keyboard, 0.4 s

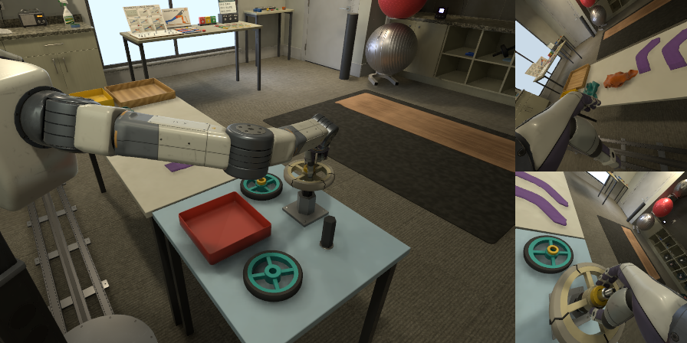R 173 582 929, 0 100 0, 13 0 99, 40, tips 15 20 124, 25 75 125, 6 74 125, -10 40 60, -21 40 54. L -866 368 1180, 0 100 0, -40 0 -92, 96, tips 15 12 123, 21 -106 124, 4 -106 125, -13 -107 122, -28 -104 102. Base. Camera 765, 0 54 84, 100 0 0

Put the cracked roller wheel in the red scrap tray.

R> r63 w1 x15 thumb -1 -16 7 index 0 9 3 middle 0 8 3 ring 0 1 -1 little 0 1 -1
